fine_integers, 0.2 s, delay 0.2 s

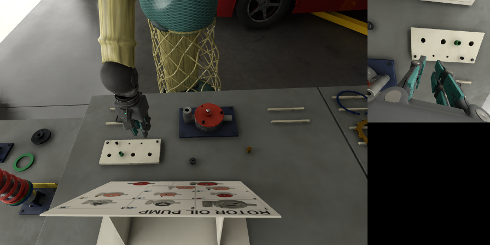R 679 -478 92, -2 0 -100, -61 -79 1, 24. Base. Camera 1091 -475 632, -55 20 -81, 42 91 -6
67857,-47786,9186,29650,-10179,-372,2380,0,0,0

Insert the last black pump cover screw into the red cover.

65961,-56803,7094,28166,-13615,-125,2381,15,1,4
